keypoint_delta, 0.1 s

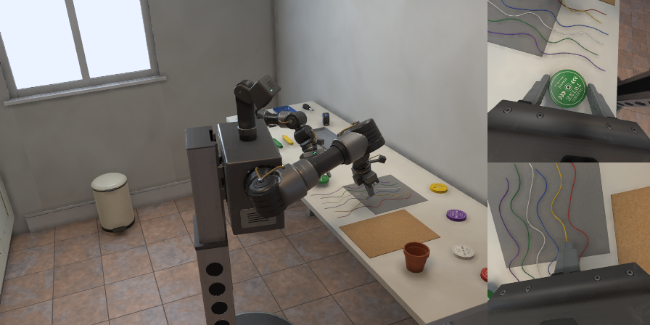R 442 971 1659, 32 94 14, 36 1 -93, 0. L 269 983 1846, 26 71 -65, -93 0 -38, 69. Base. Camera 1019, -3 43 90, 100 7 0

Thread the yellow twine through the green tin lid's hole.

R499484491498496518504497521 L501486499513499506486499495 B500500500
